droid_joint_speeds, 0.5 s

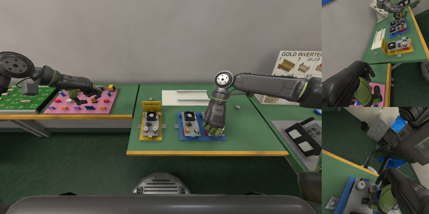R joints 100 51 -112 105 126 -91 -117, 338 -232 48, 0 0 -100, -97 26 0, 13, tips 18 27 107, 18 66 108, 6 43 74, -10 41 65, -22 40 58. L joints 81 79 -69 110 108 -68 -25, 421 303 148, 0 0 -100, -57 82 0, 15, tips 17 -26 106, 17 -68 108, 6 -44 74, -10 -40 66, -21 -39 60. Torso joints 333. Base. Head 0 50. Camera 99 0 493, 64 0 -77, 0 -100 0

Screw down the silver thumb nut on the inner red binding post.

[0.07, -0.38, -0.07, 0.40, -0.71, -0.46, -1.34, 0.86, 0.000, 0.000, 0.000, 0.000, 0.000, 0.000, 0.000, 0.000, 0.000, 0.000, 0.000, 0.004, 0.000, -0.002, 0.003, -0.01, 0.00, 0.00, 0.00, 0.00, 0.01, 0.00, 0.84, 0.000, 0.000, 0.000, 0.000, 0.000, 0.000, 0.000, 0.000, 0.000, 0.000, 0.000, 0.000, 0.000, 0.000, 0.000, 0.004, 0.000, 0.000, 0.000, 0.00, 0.00]
